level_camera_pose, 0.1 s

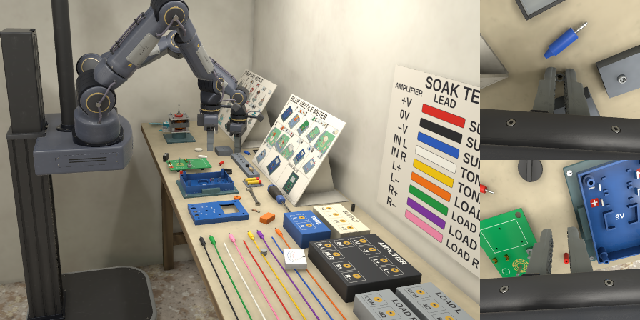R -86 532 1626, 0 100 0, 8 0 -100, 16. L 12 633 1898, -1 100 0, -22 0 -97, 9. Base. Camera 646, 1 34 94, 100 -3 0
R479633656500600500508500400016 L503658725499600500478500403009 B500500500

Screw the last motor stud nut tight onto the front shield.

R479633657 L503654725500600500478500403000
